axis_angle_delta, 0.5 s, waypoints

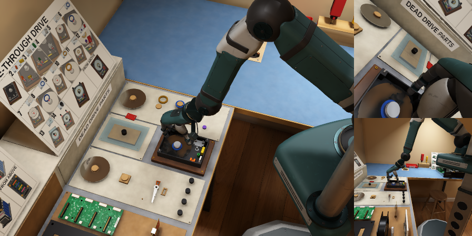R 411 374 51, -3 -3 -100, 71 71 -4, 50, tips 15 -8 124, 17 71 129, 6 43 74. Base. Camera -339 606 1145, 59 -19 -79, -31 -95 0

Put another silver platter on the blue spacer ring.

position: 19.4 6.6 0.8; rotation: 0.21 -0.10 -0.97 9.4; gripper: 7.2; thumb: 0.1 -0.4 -0.1; index: -0.2 3.4 -0.5; middle: 0.0 0.0 0.0
base: 0.1 0.0 0.0
